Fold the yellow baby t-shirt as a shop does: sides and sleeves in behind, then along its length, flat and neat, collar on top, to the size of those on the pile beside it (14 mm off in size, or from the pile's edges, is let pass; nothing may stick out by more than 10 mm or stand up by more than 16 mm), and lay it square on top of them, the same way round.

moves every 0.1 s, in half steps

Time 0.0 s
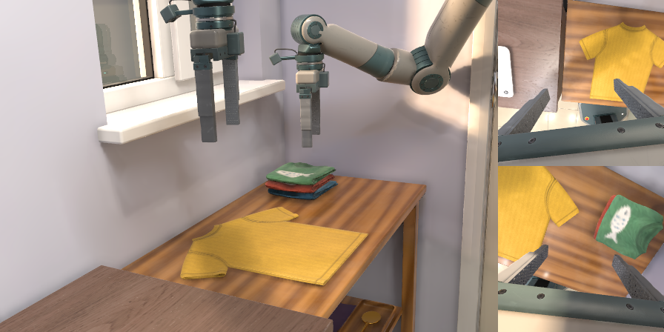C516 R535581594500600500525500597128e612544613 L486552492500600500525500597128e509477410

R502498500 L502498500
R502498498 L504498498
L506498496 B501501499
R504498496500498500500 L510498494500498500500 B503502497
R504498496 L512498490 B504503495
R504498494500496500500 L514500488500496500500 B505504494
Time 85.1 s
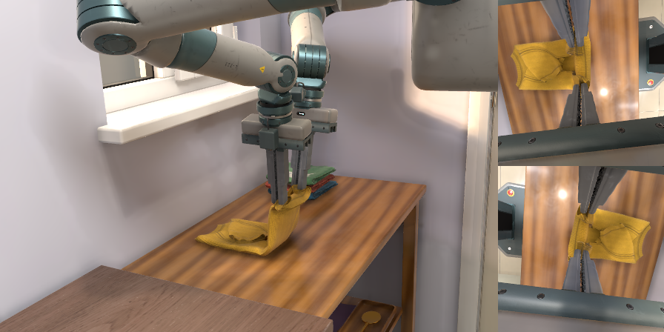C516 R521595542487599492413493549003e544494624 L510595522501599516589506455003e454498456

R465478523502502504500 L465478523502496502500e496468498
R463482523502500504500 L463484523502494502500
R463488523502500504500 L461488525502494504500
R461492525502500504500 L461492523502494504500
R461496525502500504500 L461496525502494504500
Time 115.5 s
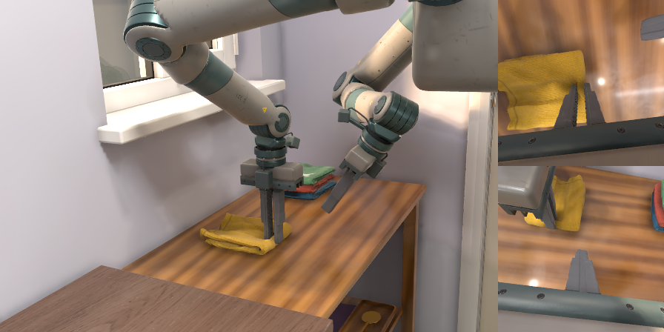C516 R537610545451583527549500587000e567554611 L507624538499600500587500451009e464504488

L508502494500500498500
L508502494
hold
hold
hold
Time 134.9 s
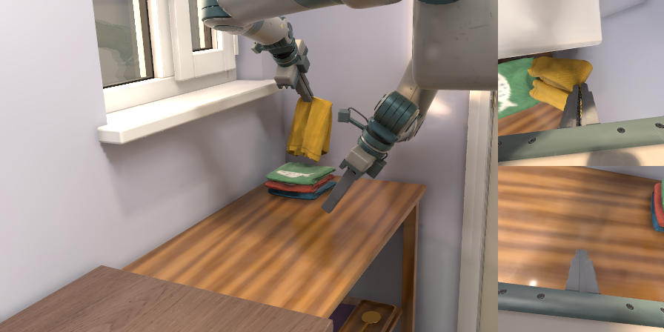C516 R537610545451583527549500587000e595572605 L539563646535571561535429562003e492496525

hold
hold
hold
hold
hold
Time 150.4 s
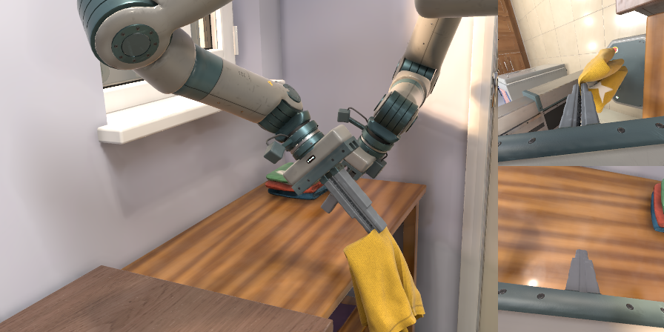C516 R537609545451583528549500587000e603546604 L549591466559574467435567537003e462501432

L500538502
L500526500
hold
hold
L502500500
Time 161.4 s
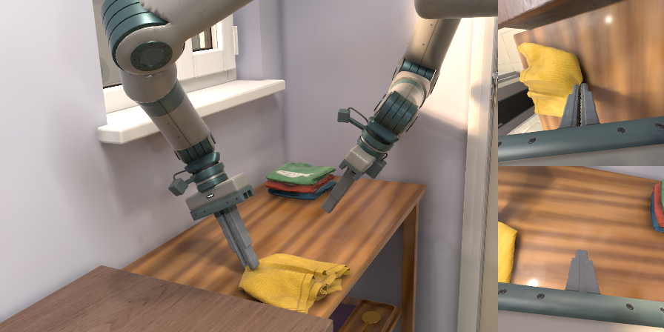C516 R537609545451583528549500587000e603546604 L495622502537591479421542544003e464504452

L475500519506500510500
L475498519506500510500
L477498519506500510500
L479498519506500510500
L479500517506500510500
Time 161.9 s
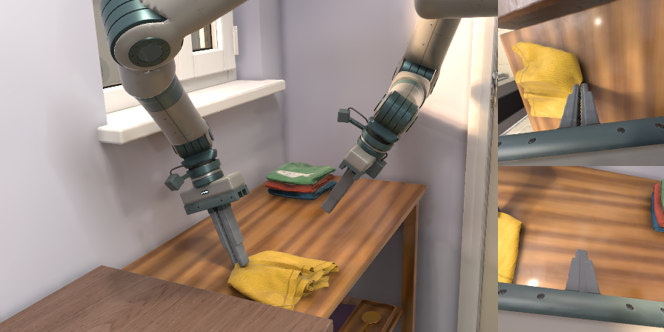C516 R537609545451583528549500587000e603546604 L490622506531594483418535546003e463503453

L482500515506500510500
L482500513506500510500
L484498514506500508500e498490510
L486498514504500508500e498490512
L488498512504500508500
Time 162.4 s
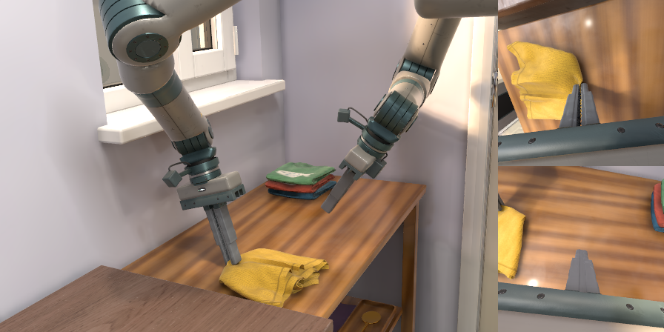C516 R537609545451583528549500587000e603546604 L486622509525596487416528547003e462501454

L490500512
L490498510504500506500
hold
hold
hold
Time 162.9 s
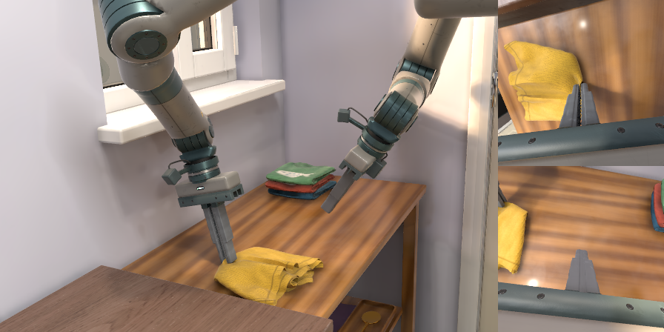C516 R537609545451583528549500587000e603546604 L484622511521597488415524548003e462501455

hold
R506498496 L500498502500502500500
R510498494 L500498504500504500500
R514496490 L498498506498508502500
R516494490 L498498508498510502500
R520494489 L498498510498512504500
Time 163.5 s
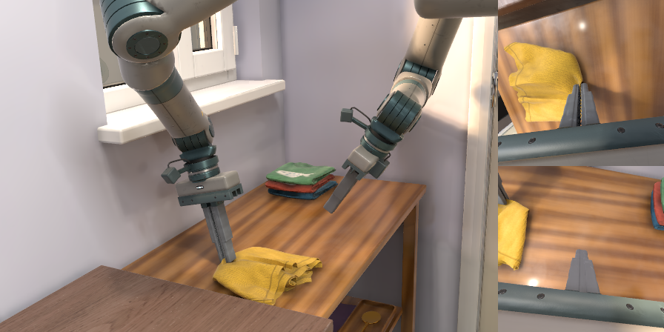C516 R539609544451583528549500587000e604547603 L483622511520597487417524550003e462501457

R522494489 L498498510498512502500
R522494487500500498500 L498498512498512504500
R524492487e502502496 L498498512498514504500
R524492485498500498500 L500498514500516504500
R526494485 L500498514498518502500
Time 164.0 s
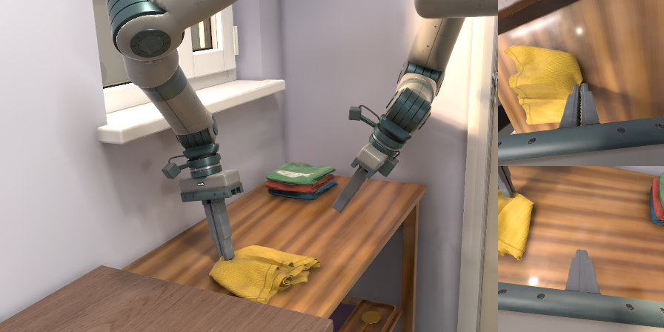C516 R543608542452583527549499587000e605548602 L482622514517597484421523557003e463500461

R526494485 L500498516498520502500
R526494485 L501498518498522502500
R526492485500500498500 L501498518498522504500
R524492487 L503498518498524504500
R524492487 L503498520498526504500
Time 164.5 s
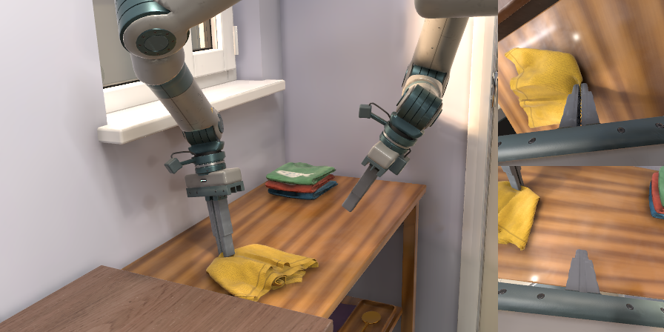C516 R548607539453584527549500587000e608549600 L482622518512597480431523568003e465500468

R522494487e502502496 L505498520498528502500
R520494487498500498500e502502496 L507498522498528502500
R518494489e500502498 L509498520498528502500
R516496490 L511498520498530502500
R516496492 L513498520496534500500
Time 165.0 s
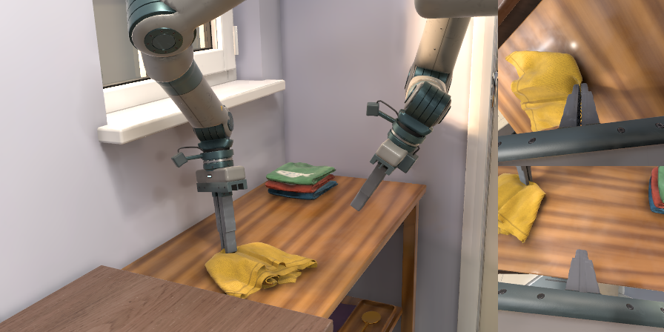C516 R552606537454585526549500587000e609550599 L483622522507597477444523580003e467500475

R514496492500500498500 L517496524496536500500
R514496492498500498510 L519496525496538500500
R512496492498500498507 L521498527496540500500
R512496492498500498500 L521498527496542500500
R512496492 L523498527496544498500
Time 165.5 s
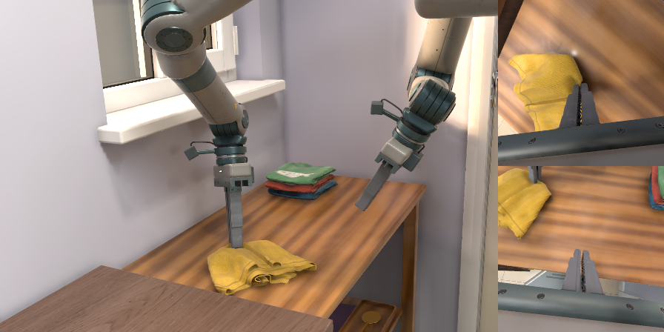C516 R555605535455585525549500587004e610550599 L487622528500596473470526592003e471501484

R510496492500500498505 L525498529494544498500
R510496494500500498500 L525498529494542498500
R508496494 L527498529494540498500
L525498527496540498500
R504498496500500498504 L525498527496538496500
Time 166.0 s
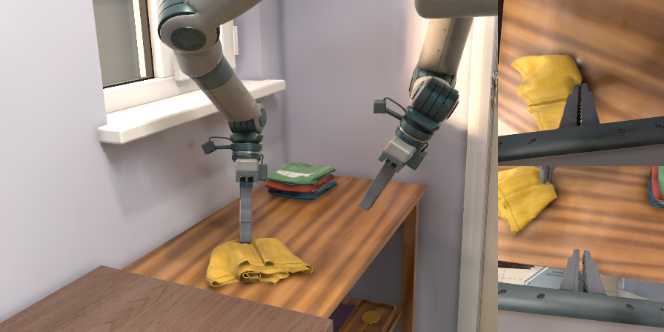C516 R557605534456586525549500587008e611551598 L492622534493595470499530595003e476501494

L525498525496536496500e525510529
L527498523496532496500
L527498521496530496500
R500498498500500500505 L529498521498530496500
L531500519498528496500
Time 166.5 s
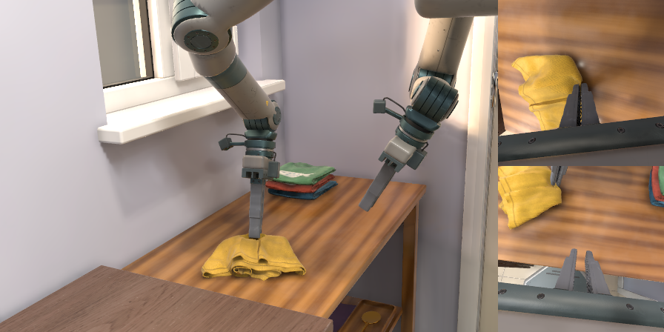C516 R557605534456587525549499587017e611551598 L498622539489595469522532592003e481502500

R500498498500500502503 L532500517496528496500e521512519
L534498517496526496500e523514519
L532498515496524496500
L532498515498522496500
R502500498500500500505 L532498513498522496500e520514513
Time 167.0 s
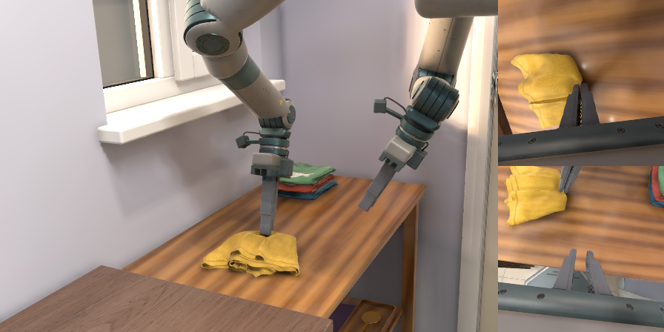C516 R557605534456586525549500587020e611551598 L504622543486594469540534585003e486504504

L532498511498520498500e518514511
L532498509498518498500
L530498509498516498500
R500498498500500500504 L526498507498516498500e516514506
L524498507498514498500
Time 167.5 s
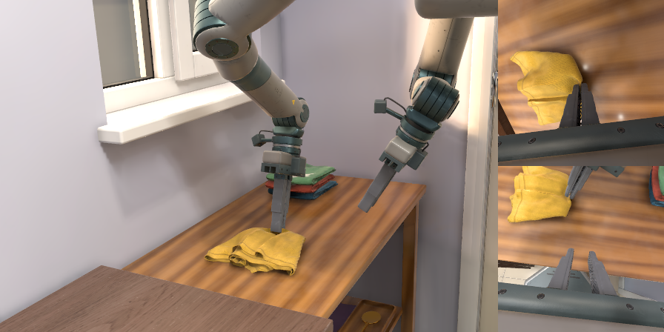C516 R557605534456586525549500587029e611551598 L510622545484594470551534579003e489506506

L522498505498512498500
L520498505500510498500
L518498505500508498500e510512500
L512500502500506498500e506514496
hold
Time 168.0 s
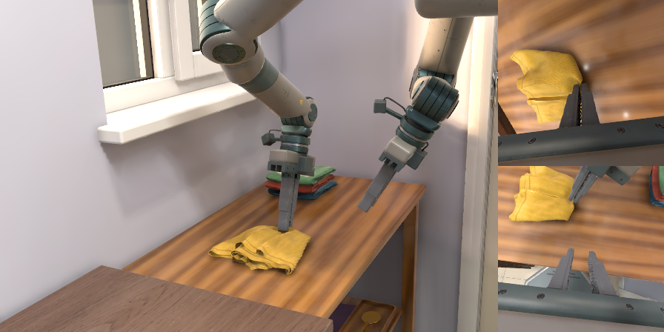C516 R557605534456586525549500587029e611551598 L514622547483594470557534575003e491509507

L502498498
hold
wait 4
R500498496 L500500496
hold
hold
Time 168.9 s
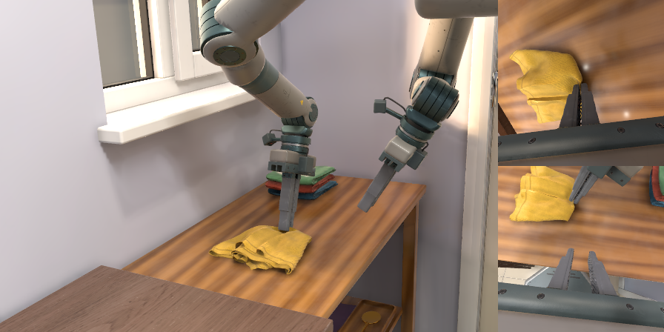C516 R557605534456586525549500587029e611551598 L514622547483594470558534574003e491509506

L500498496
hold
hold
L500498498
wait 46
L500498498500500500505
hold
L502498498500500500503
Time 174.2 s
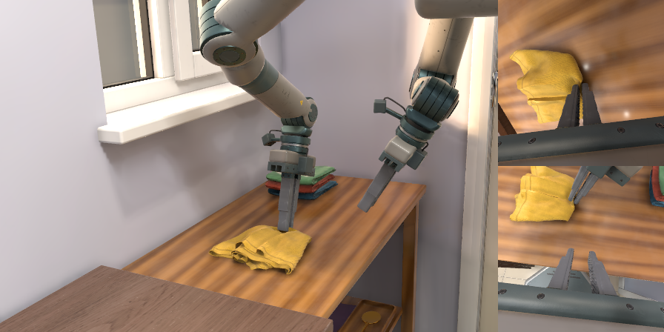C516 R557605534456586525549500587029e611551598 L514622547483594470558534574006e491509506

R500500496
L502496498500500500505
R498498494
R498498494 L502494500500500500504
R498498492
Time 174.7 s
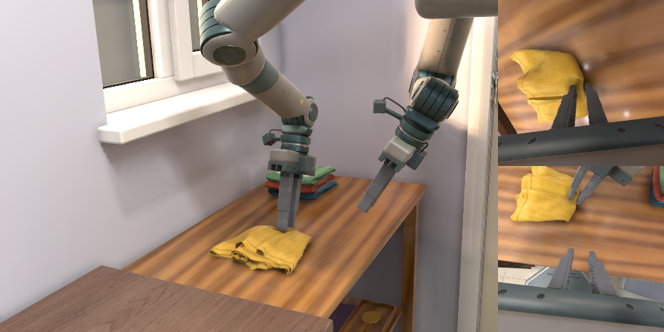C516 R556605534456586525549500587029e611551597 L514621547483594470558534574018e491509506

R498500492 L502494500500500500503
R494498490 L500492500502500500500
R490498486500500498500e480502489 L500486500502500500503
R483498479e472504485 L500480500504500500500
R475498473498500496500 L502474500504498498500
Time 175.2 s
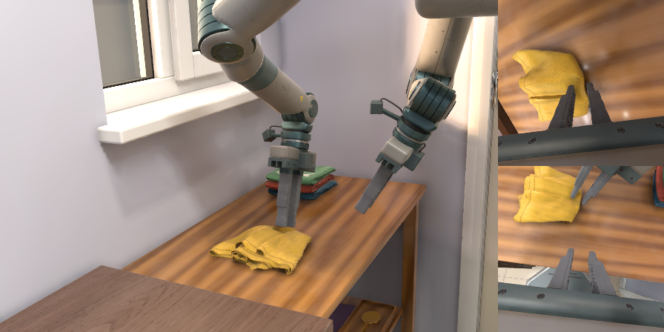C516 R554605531456587524549500587029e609552595 L514619547483594471558533575024e490508506

R469498467496500494500 L500470500504498498500
R465498465496500494500 L500466502506498496503
R463498465496500494500 L498466502506498496500
R461500465496500494500 L492468498508498496500
R455500463496500492500e453504467 L484470492508496496500
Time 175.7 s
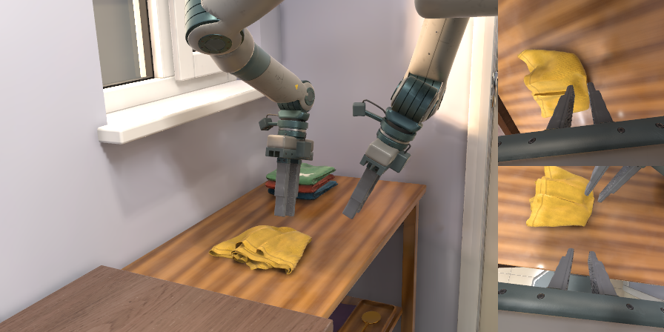C516 R547605525460589522549500587029e602554589 L514613548486596475557528577027e485503504

R451502461496500492500e447504466 L470472485510494496500
R443502460494500490500e443502464 L461472479510494494500
R441506460494500490497e447502464 L449474471512494494500
R441506460494500490497e449498465 L443474466512494494500
R443506462494500490500e451496467 L441478466514494494500
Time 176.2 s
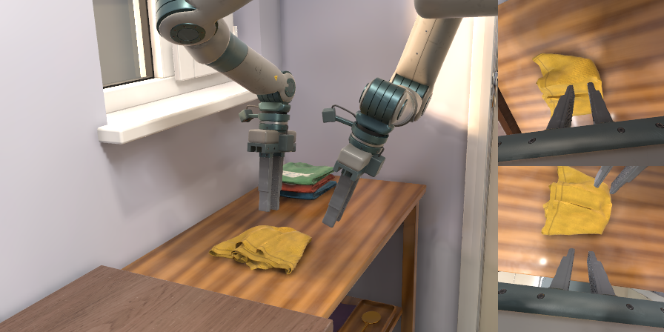C516 R535606517467592519549499587026e591555582 L504607543490598482555520581027e475498494

R445506466494500490500e453494471 L445482466512494494500
R449508473494500490500e457494475 L449488469512494494500
R455510477494500492500e461494479 L455494471510496494500
R459510481494500492500 L459500473508496496500
R460512485494500492500 L463504475508496496500
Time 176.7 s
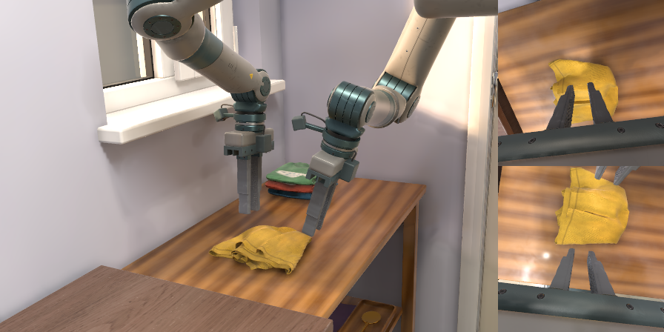C516 R525608512474595516549499587026e583554576 L494606537494599490553511584027e466494480

R462512485494500492500 L467506475508496496500
R464516487494500492500 L469510477508496496500
R468516489 L471512477508496496500
R468516491496500494500 L473514479508496496500
R472516493496500494500 L475514479
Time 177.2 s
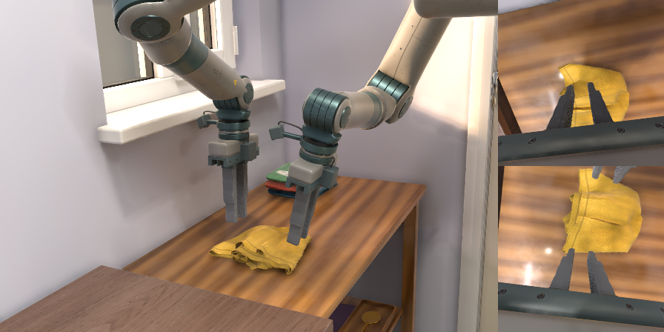C516 R517612509479597513549499587026e577553572 L487609532498600496550505586027e463495470

R474514495496500494500 L477516481506498496500
R478514495496500496500 L480516483
R482514497496500496500 L482516483504498498500
R484514498 L484514488504498498500
R486512500498500498500 L486512488504498498500
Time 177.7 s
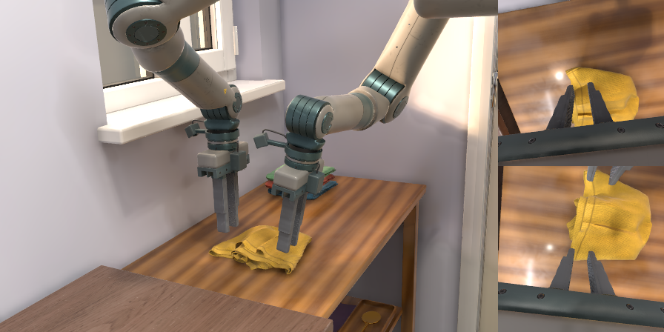C516 R513615509482598510549500587026e574552570 L483612529500600498550502587027e462496464

R490508500498500498500 L490510492
hold
hold
hold
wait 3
R504498502 L504498500
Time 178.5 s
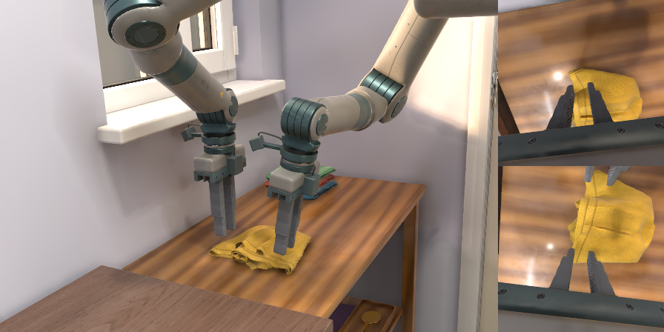C516 R511616509483598510549500587026e574551570 L482613528500600500549500587027e462497462

hold
L504498502
hold
hold
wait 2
Re514510488
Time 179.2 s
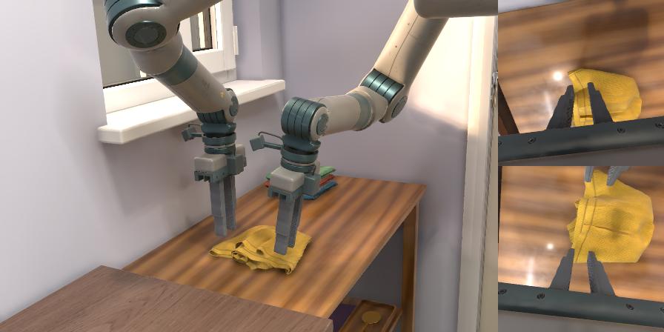C516 R511616509483598510549500587026e574551570 L482613529500600500549500587027e462497462

Re535522471
Re551532455
Re558532446
Re558530442
Re556526438
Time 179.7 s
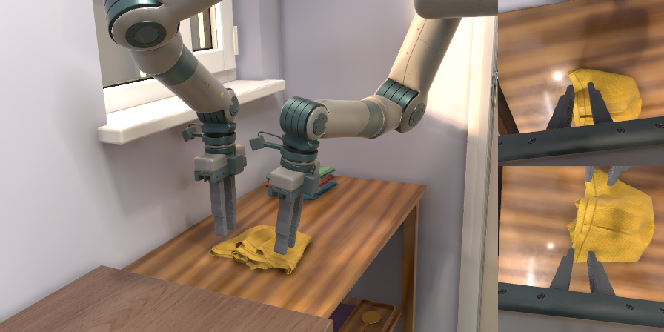C516 R511616509484598509549500587026e583557562 L482613529500600500549500587027e462497462

Re544520447
L502498500
hold
hold
hold
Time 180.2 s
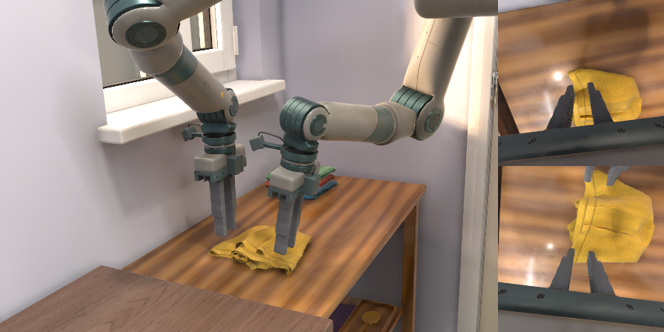C516 R511616509483598509549500587026e589559555 L482613529500600500549500587027e462497462

R504502500 L500502500
R504504498 L500506502
R504508498 L498512502
R502510496 L498516504
R502512496 L496520502
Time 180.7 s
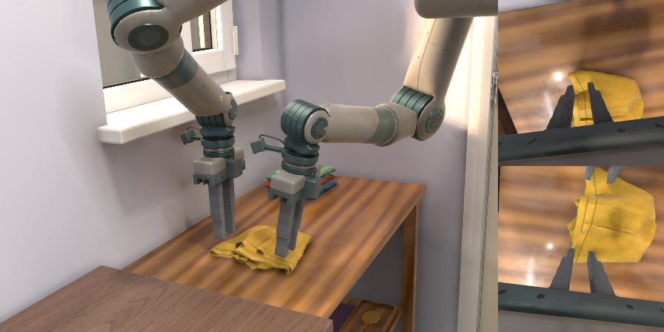C516 R512617508483598510549500587026e589560555 L481616529500600500549500587027e462498463

R502514494 L496522504
R504514496 L496522502
R504514496 L498522502
R504514498 L500522500
R502516500 L500520500
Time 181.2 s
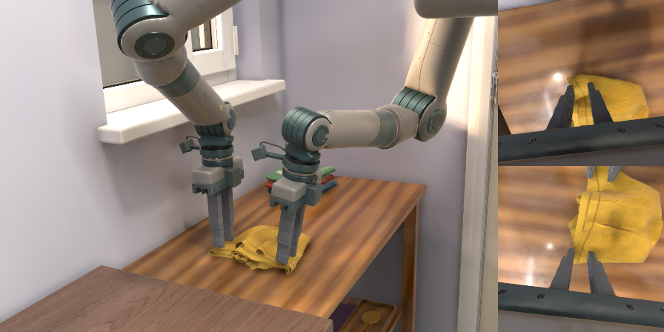C516 R512621508483598510549500587026e590560554 L480621529501600500549500587027e464501464

R502516500 L502518500
R502514500 L500516502
R502512500 L502514502
R502510500 L502512500
R502508500 L504508500
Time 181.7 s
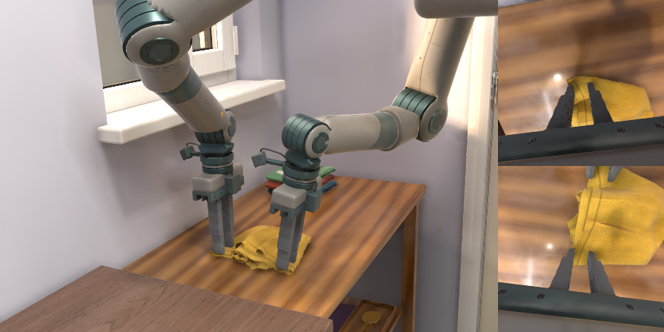C516 R512624508483598510549500587026e590560553 L480624529500600500549500587027e465504465

R502506500 L502506500
R502504500
hold
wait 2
L504500500
R502502502500500500497 L504500500500500500496
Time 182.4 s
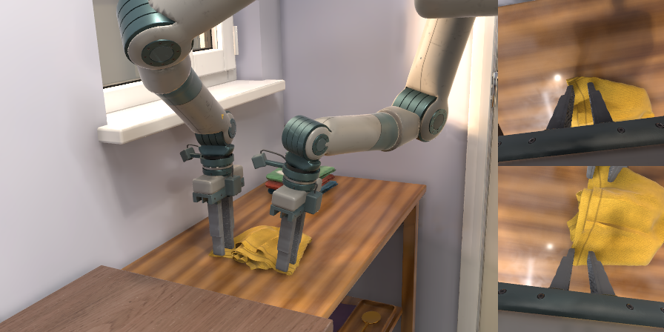C516 R512624508483598510549500587026e590560553 L480625529500600500549500587027e466504465

R504502504 L504500502
R506502506500500500497 L504498504500500500497
R506500508 L506498506
R506502508500500500496 L506498506500500500496
R506502508 L506498506
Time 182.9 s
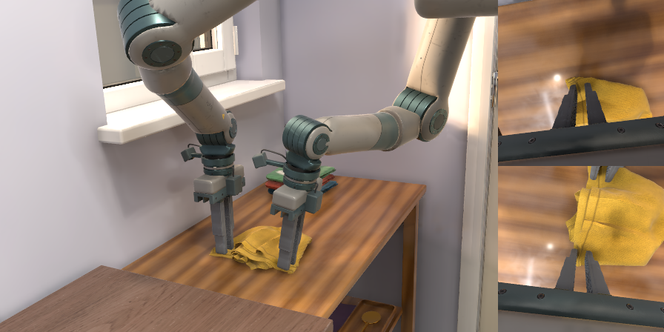C516 R512624508483598509549500587016e591560554 L481625530500600500549500587016e466504465

R506502506502500500496 L504500504500500500497
R506502506 L504500504
R506502506502500500497 L504500504500500502497
R506502508500500500500 L504498506
R508502508 L504498504
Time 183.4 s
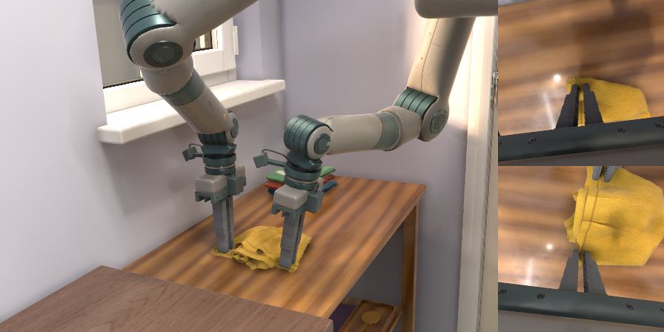C516 R513624509483598510549500587009e591560555 L481625531500600500549500587010e466505466

L504498504500500500500
hold
hold
R504502502500500500497 L502500500500500500497
hold
